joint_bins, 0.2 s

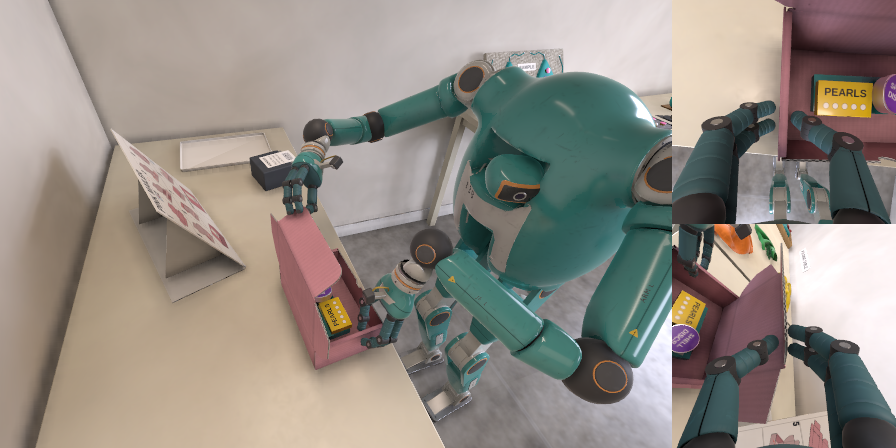R joints 39 47 -21 102 90 -42 -8, 558 -99 249, 50 83 -27, 48 0 88, 9, tips 0 -15 145, 12 12 147, -12 12 147. L joints 48 34 -43 110 32 -96 150, 487 115 71, 43 -2 -90, 0 -100 2, 16, tips 0 16 146, 12 -17 146, -12 -17 147. Torso joints 483. Base. Camera 721 433 699, -32 -68 -66, -92 39 4

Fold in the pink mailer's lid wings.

122 142 138 136 140 118 138 66 128 126 128 128 130 128 128 130 128 135 132 137 136 142 118 119 67 128 127 128 128 129 128 128 129 128 128 128 128 128
